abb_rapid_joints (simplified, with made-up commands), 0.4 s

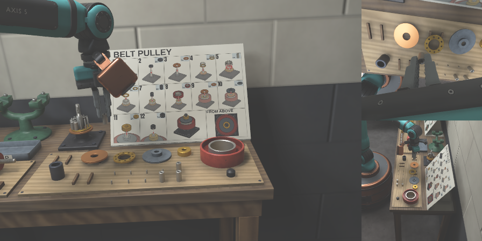R joints -6 1 100 0 79 124, 662 58 139, 0 -1 -100, 88 -47 0, 11. Camera 195 -633 418, 69 63 -36, 66 -75 -5
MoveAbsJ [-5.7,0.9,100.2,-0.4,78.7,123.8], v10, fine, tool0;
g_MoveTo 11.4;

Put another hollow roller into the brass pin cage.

MoveAbsJ [-15.6,4.2,94.0,0.1,81.8,128.8], v300, fine, tool0;
g_MoveTo 0.0;
